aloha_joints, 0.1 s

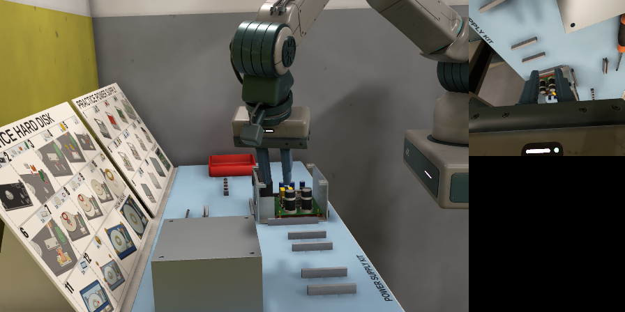R joints -29 52 32 77 -36 83 -15, 466 363 154, -5 -41 -91, 99 -12 0, 22. Torso joints 547. Base. Camera 422 1097 369, 15 -96 -24, -99 -14 -3
[-0.499, 0.904, 0.567, 1.343, -0.634, 1.446, -0.258, 0.20, 0.547, 0.000, 0.000, 0.000]

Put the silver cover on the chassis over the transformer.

[-0.599, 0.932, 0.582, 1.308, -0.784, 1.468, -0.492, 0.20, 0.547, 0.000, 0.000, 0.000]
